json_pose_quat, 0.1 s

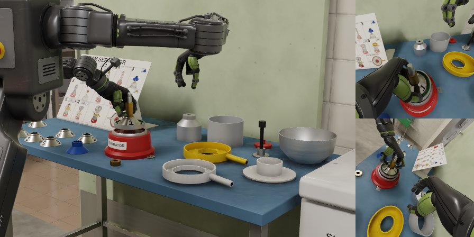R 497 -379 238, -1 0 -100, 50 87 0, 38, tips 15 20 124, 24 74 125, 6 73 125, -10 40 66, -21 39 59. L 451 -197 127, -6 -47 -88, -99 13 0, 24, tips 16 -20 107, 17 -73 108, 6 -44 65, -10 -42 58, -22 -41 53. Base. Camera -1216 -840 524, 94 27 -22, 28 -96 1
{"right": {"position": [0.497, -0.379, 0.238], "rotation": [0.003, -0.257, -0.966, 0.001], "gripper": 0.038, "thumb": [0.015, 0.020, 0.124], "index": [0.024, 0.074, 0.125], "middle": [0.006, 0.073, 0.125], "ring": [-0.010, 0.040, 0.066], "little": [-0.021, 0.039, 0.059]}, "left": {"position": [0.451, -0.197, 0.127], "rotation": [0.182, 0.638, -0.730, 0.161], "gripper": 0.024, "thumb": [0.016, -0.020, 0.107], "index": [0.017, -0.073, 0.108], "middle": [0.006, -0.044, 0.065], "ring": [-0.010, -0.042, 0.058], "little": [-0.022, -0.041, 0.053]}, "base": [0.000, 0.000, 0.000]}

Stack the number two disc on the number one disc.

{"right": {"position": [0.497, -0.380, 0.238], "ring": [-0.010, 0.041, 0.066]}, "left": {"position": [0.450, -0.196, 0.154], "gripper": 0.025, "thumb": [0.016, -0.019, 0.107], "index": [0.017, -0.075, 0.107], "middle": [0.006, -0.044, 0.068], "ring": [-0.010, -0.042, 0.062], "little": [-0.021, -0.039, 0.056]}}
